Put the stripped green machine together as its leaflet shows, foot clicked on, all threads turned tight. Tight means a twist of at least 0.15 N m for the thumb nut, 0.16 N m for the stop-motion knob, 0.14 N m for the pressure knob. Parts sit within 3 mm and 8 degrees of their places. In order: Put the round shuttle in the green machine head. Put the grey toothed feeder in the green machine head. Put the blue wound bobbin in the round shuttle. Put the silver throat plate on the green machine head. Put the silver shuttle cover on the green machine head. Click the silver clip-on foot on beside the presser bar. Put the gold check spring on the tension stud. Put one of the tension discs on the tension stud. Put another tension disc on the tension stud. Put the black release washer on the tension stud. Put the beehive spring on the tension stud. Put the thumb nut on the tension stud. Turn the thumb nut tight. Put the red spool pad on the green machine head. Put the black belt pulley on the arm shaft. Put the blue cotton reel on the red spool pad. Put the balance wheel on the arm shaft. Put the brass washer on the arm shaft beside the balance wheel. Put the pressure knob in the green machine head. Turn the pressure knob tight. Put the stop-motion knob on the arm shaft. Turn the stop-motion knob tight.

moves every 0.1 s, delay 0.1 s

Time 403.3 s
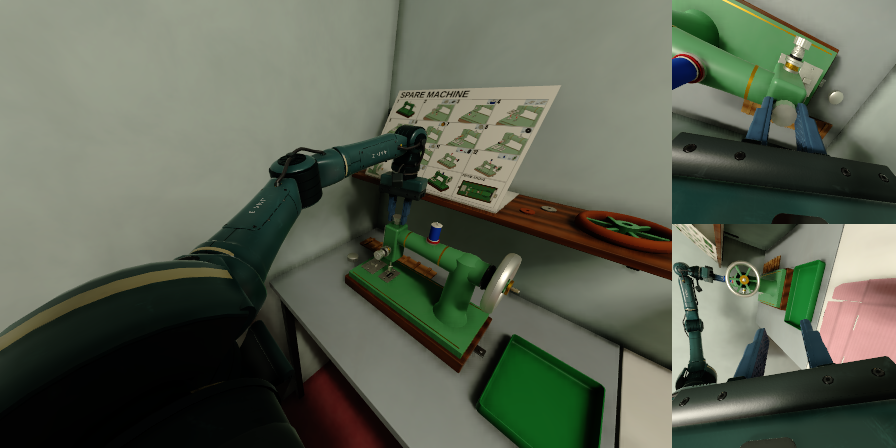C529 R648585241462535586558581493039e606566152 L542577393500600499421501561027e481534351 E550529

hold
L500500502500476499510
L500500503500454500507
L499500502500444500500
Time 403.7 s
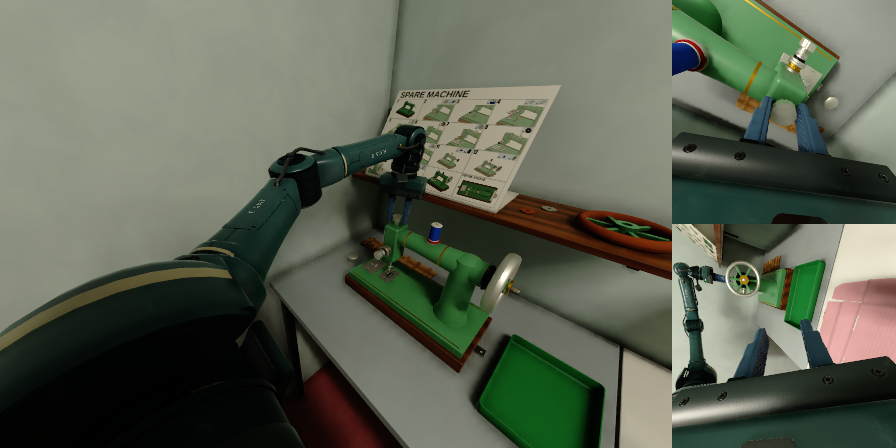C529 R648585241462535586558581493039e606566152 L542577394501600499409501543034e481535351 E550529

L500500500500443501500
L500500500500442501500
L501500500500442501500
L500500500500442501500
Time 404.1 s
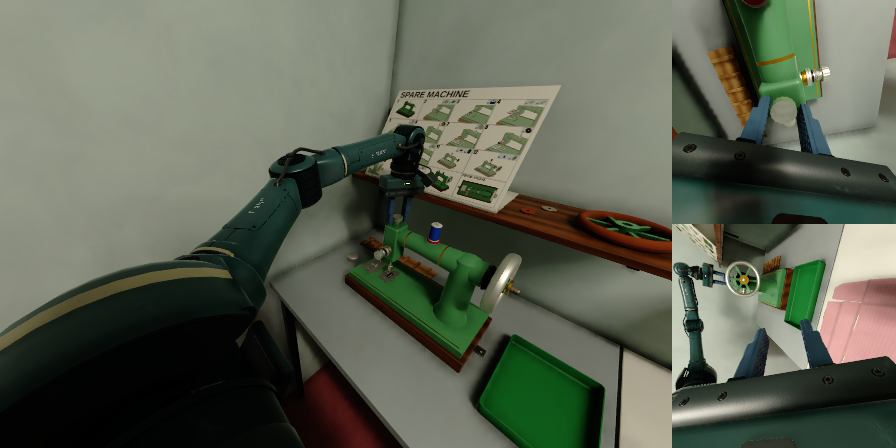C529 R648585241462535586558581493039e606566152 L542577394501600499404501472034e481535351 E550529

L500500500500443501500
L500500500500442501500
L500500500500442501500
L500500500500442501500e499495499
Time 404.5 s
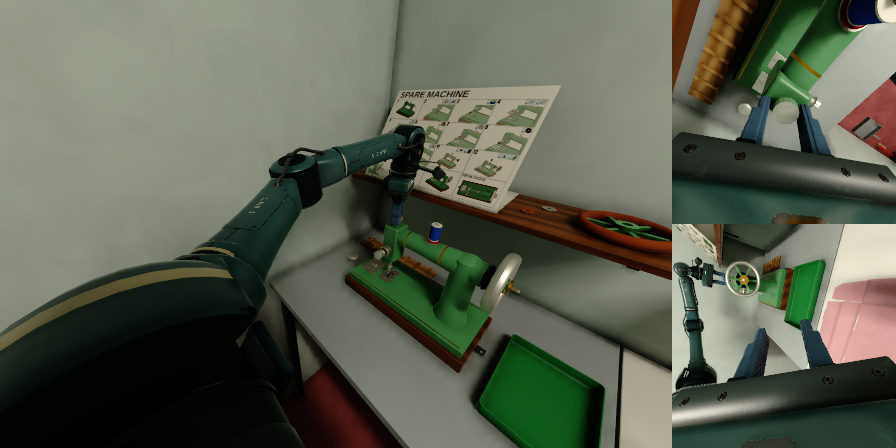C529 R648585241462535586558581493039e606566152 L542577394501600499467499406034e481535351 E550529

L500500500500443501500
L500499500501442501500
L500500500500443501500
L500500500500443501500
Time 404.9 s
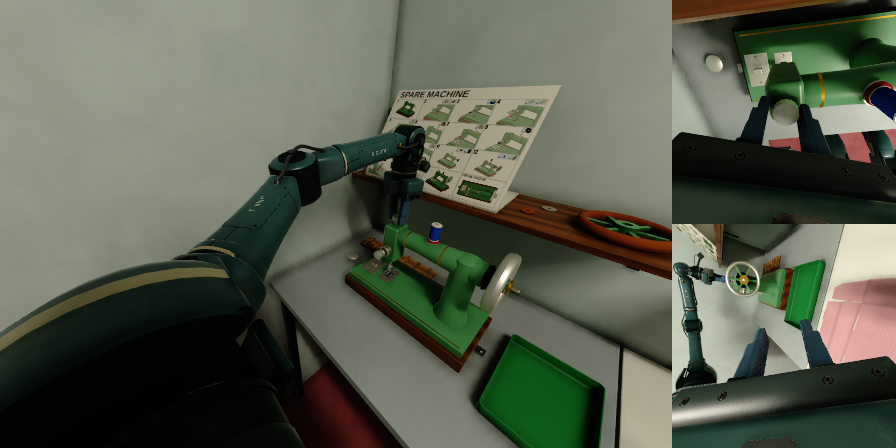C529 R648585241462535586558581493039e606566152 L542577394501600499548499412034e481533351 E550529

L500500500500443501500
L500500500500443501500
L500500500500443501500
L500500500500442501500
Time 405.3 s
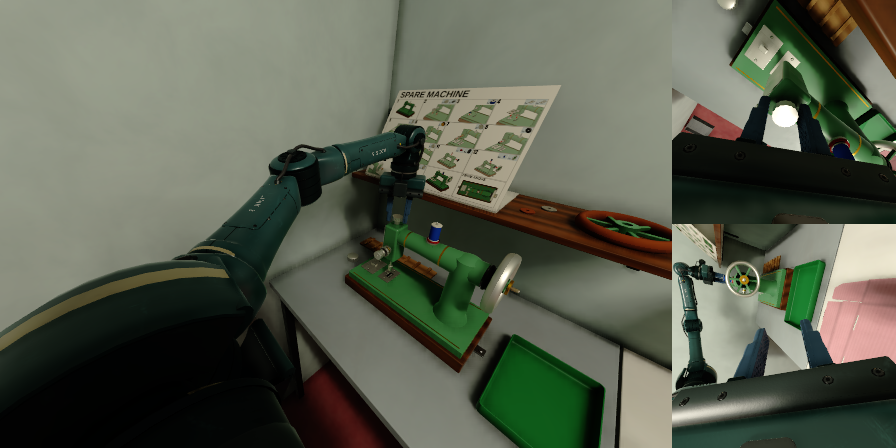C529 R648585241462535586558581493039e606566152 L542577394501600499597499477034e481533351 E550529

L500500500500443501500
L500500500500442501500
L500500500500443501500
L500500500500443501500
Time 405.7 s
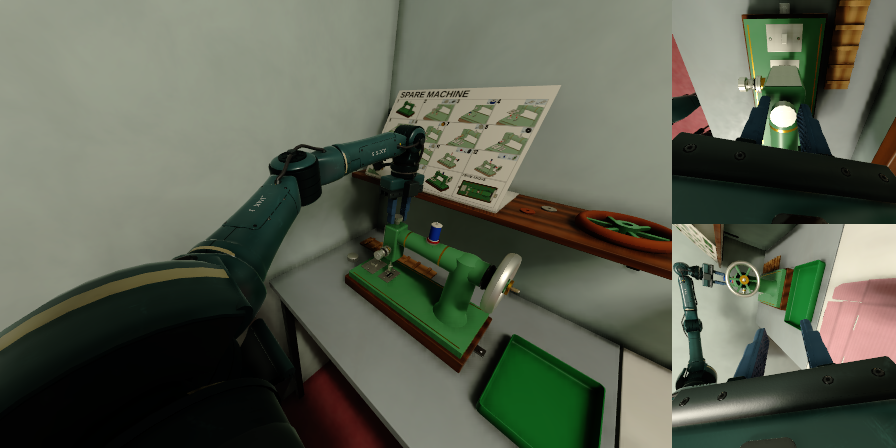C529 R648585241462535586558581493039e606566152 L542577394501600499588500548034e481533351 E550529

L500500500500442501500
L500500500500442501500
L500500500500445501487e499496499
L500500500500464501500
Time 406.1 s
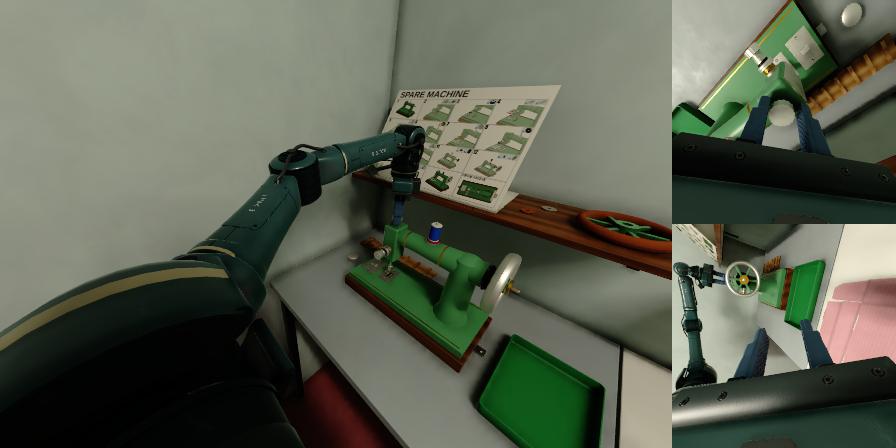C529 R648585241462535586558581493039e606566152 L542577394501600499523501597034e481533351 E550529

L500500501501488500500
L500500502501519499500
L500500502501543499500
L500500502500555499493
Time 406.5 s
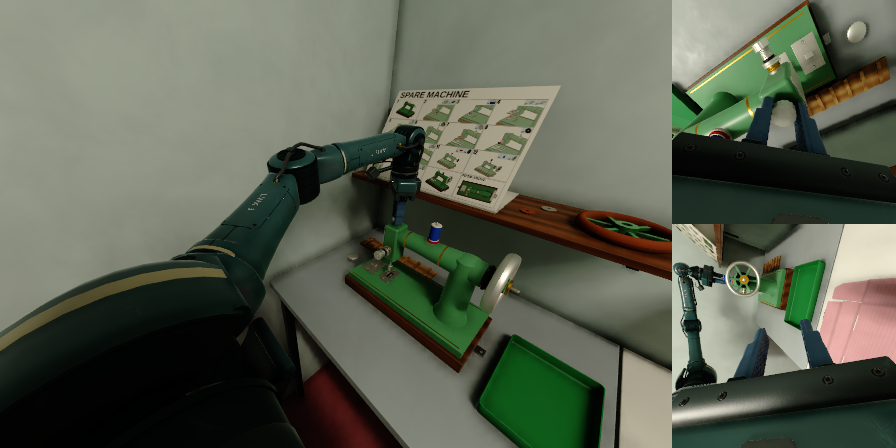C529 R648585241462535586558581493039e606566152 L542577393501600499511501599027e481532351 E550529

L500500502500559499504
L500500501500558499500
L500500501500557499500
L500500501500544499500
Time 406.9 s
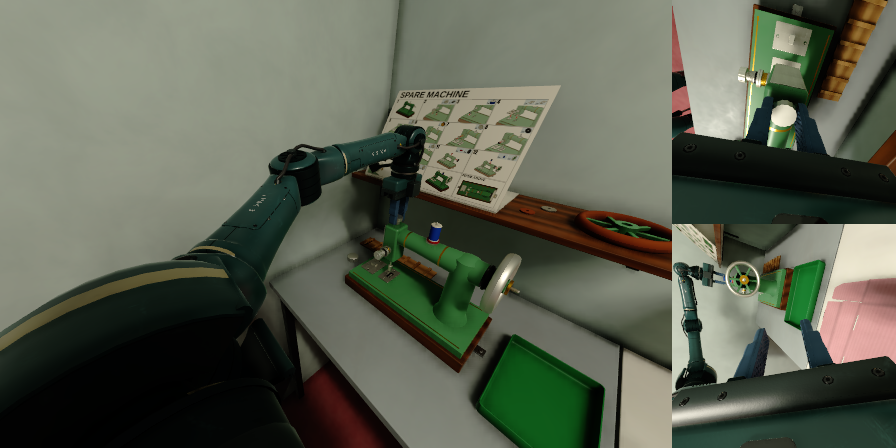C529 R648585241462535586558581493039e606566152 L542577394500600499581500559027e481533351 E550529

L500500501500530499500
L499500501500521499500
L499500501500519499500
L499500501500518499500
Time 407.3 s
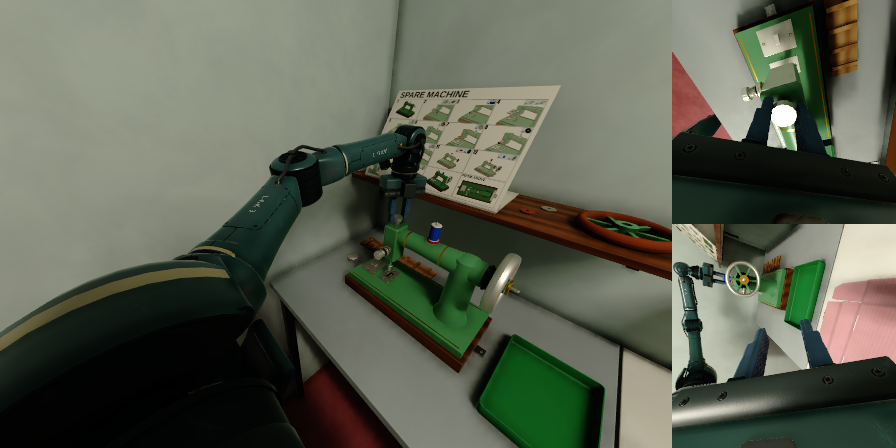C529 R648585241462535586558581493039e606566152 L542577394500600499598500518027e482533351 E550529

L499500501500520499500
L499500501500533499500
L499500501500547499500
L499500501500555498500
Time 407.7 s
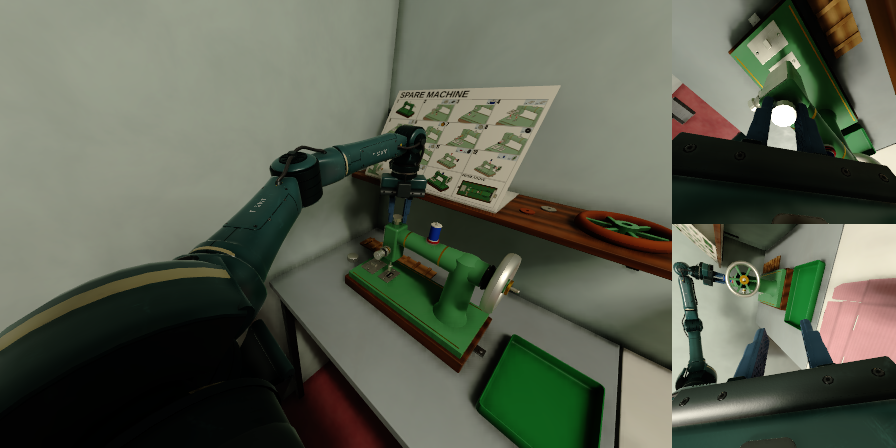C529 R648585241462535586558581493039e606566152 L542577394500600499597499477027e482534351 E550529

L498500501500556498500
L498500501500544499500
L498500501500528499500
L498500501500521499500
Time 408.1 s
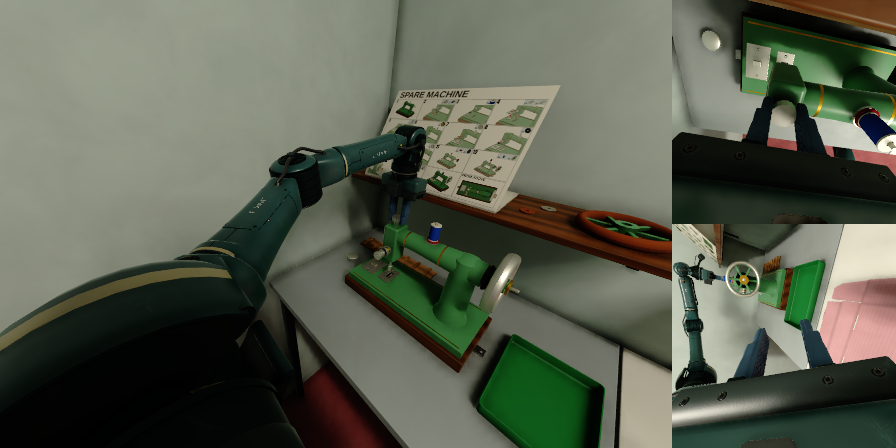C529 R648585241462535586558581493039e606566152 L542577394501600499560499420027e481534351 E550529

L498500501500519500500
L498500501500519500500
L497500501500520500500e498498500
L497500501499533500500
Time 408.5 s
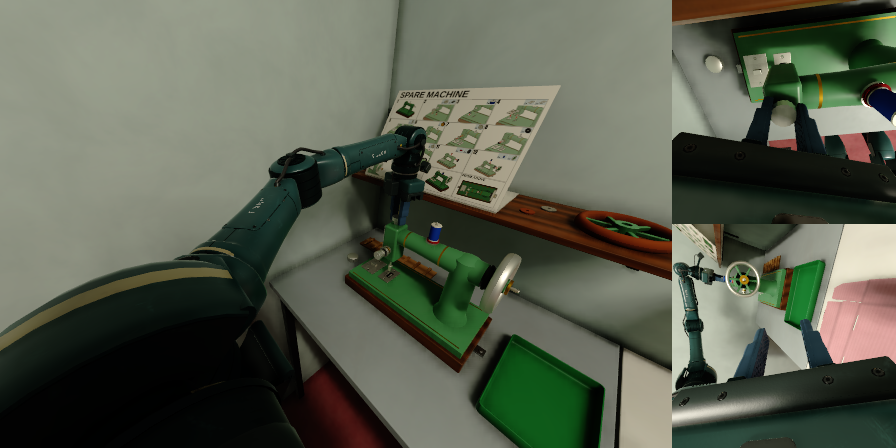C529 R648585241462535586558581493039e606566152 L542577393501600500535499406027e481535351 E550529

L497500502499547499500
L497500502500555499500
L497500502500555499500
L497500502500544500500
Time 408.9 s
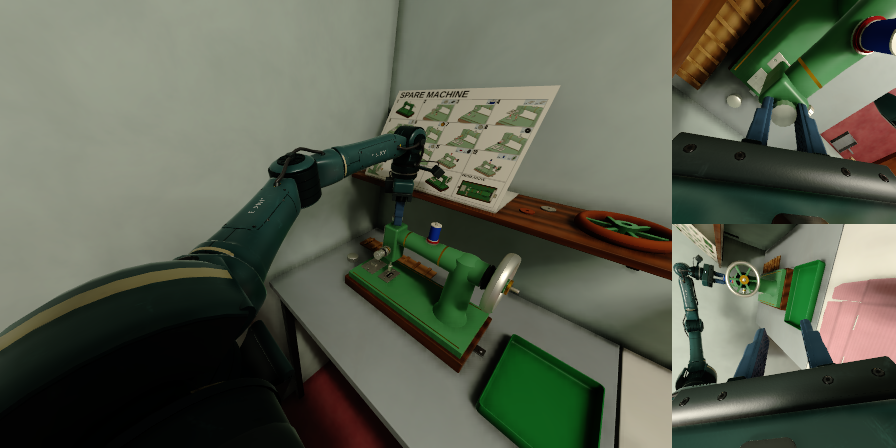C529 R648585241462535586558581493039e606566152 L542577393501600499468500405027e481534352 E550529

L498500503500529500500
L498500503500520500500
L498500503500518500500
L498500503501518500500
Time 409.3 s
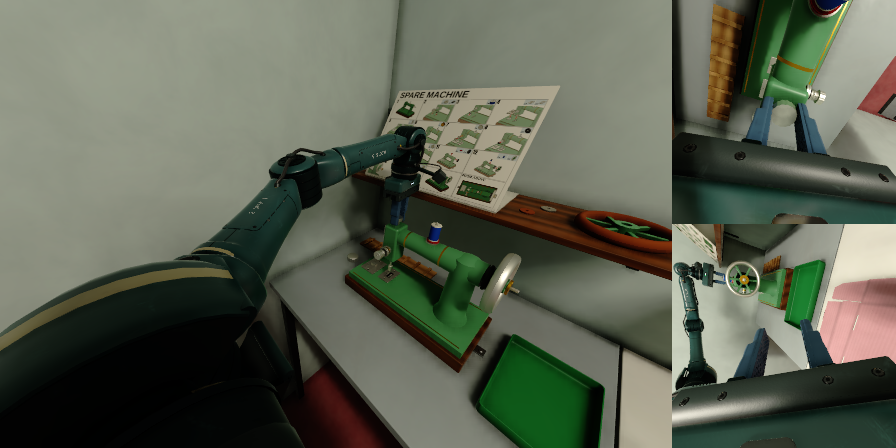C529 R648585241462535586558581493039e606566152 L542577393501600499431500427027e481535352 E550529

L498500503501520500500
L498500503500533500500
L498500503500545499500
L498500503501541499500
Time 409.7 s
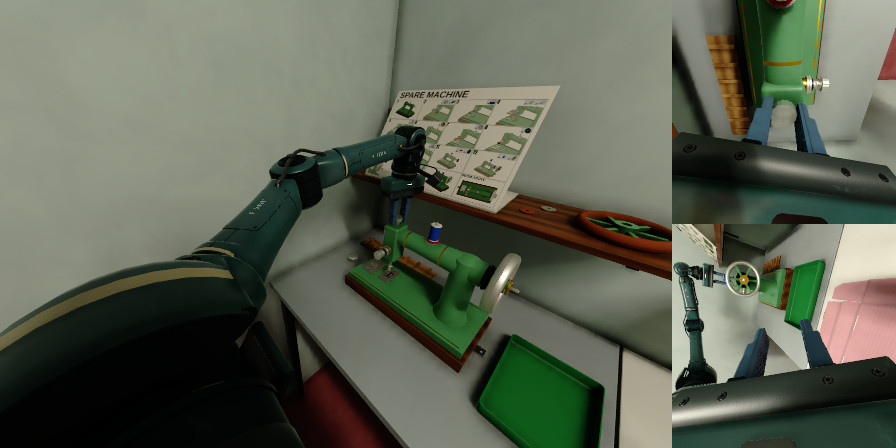C529 R648585241462535586558581493039e606566152 L542577393501600498408500461027e481535352 E550529

L498500503501529499500
L499500503501521499500
L499500503500519499500
L499500503500518499500
